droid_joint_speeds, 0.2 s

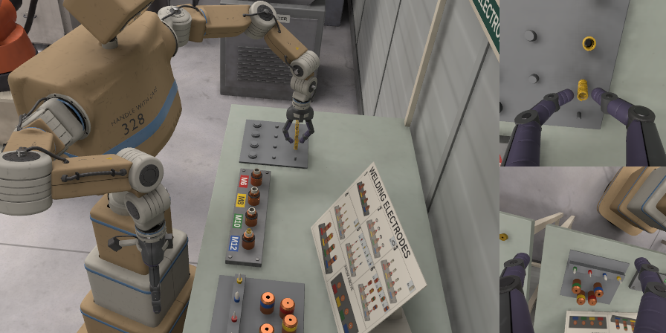R joints 131 51 -130 126 -70 16 39, 318 -342 275, 0 0 -100, -50 87 0, 126, tips 0 -74 146, 0 74 147. L joints 79 59 -116 71 -54 6 -49, 356 522 53, 0 0 -100, 90 44 0, 21, tips 0 19 147, 0 -19 147. Torso joints 656. Base. Camera 758 -942 1245, -27 70 -66, 92 39 4

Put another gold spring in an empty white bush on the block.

[0.00, 0.00, 0.00, 0.00, 0.00, 0.00, 0.00, 0.00, 0.000, 0.000, 0.000, 0.000, 0.000, 0.000, -0.03, -0.02, 0.00, -0.03, 0.03, 0.01, 0.00, 0.91, 0.000, -0.012, 0.000, 0.000, 0.010, 0.000, 0.000, 0.000, 0.000, 0.00]
